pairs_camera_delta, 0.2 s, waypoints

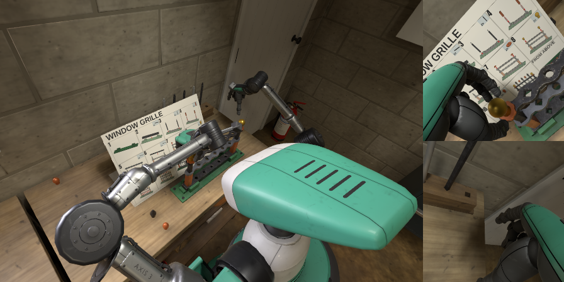R 108 -172 1077, -14 69 71, -34 -71 62, 69, tips 15 -10 124, 17 105 124, 6 44 79, -10 40 66, -21 39 59. L -68 44 771, -14 68 72, 54 66 -52, 35, tips 15 -22 124, 24 -72 125, 6 -72 125, -10 -40 66, -22 -39 59. Base. Camera 815, 15 -69 -71

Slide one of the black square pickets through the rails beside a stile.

R: grip=+2 thumb thumb_x=+0 thumb_y=-2 thumb_z=-1 index index_x=-2 index_y=+1 index_z=-1 middle middle_x=+0 middle_y=+0 middle_z=-5 ring ring_x=+0 ring_y=+0 ring_z=+0 little little_x=+0 little_y=+0 little_z=+0 | L: position x=+0 y=+0 z=+0 thumb thumb_x=+0 thumb_y=+0 thumb_z=+0 index index_x=+0 index_y=+0 index_z=+0 middle middle_x=-1 middle_y=-1 middle_z=+0 ring ring_x=+0 ring_y=+0 ring_z=-1 little little_x=+0 little_y=+0 little_z=+0 | base forward=+0 left=+0 turn_left=+0.0
